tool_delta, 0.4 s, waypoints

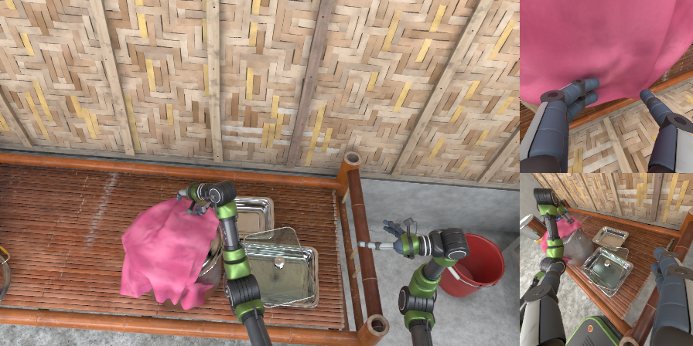R 467 1274 723, -66 52 54, 73 27 63, 126, tips 0 -75 146, 12 74 147, -12 74 147. L -142 1471 926, -22 96 16, -87 -27 40, 60, tips 0 58 146, 12 -18 146, -12 -19 146. Camera 1783, 6 80 60, 100 -7 0

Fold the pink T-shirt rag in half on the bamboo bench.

R500500500500500500500 L500500500500500500501t500500500i500500500m500499500
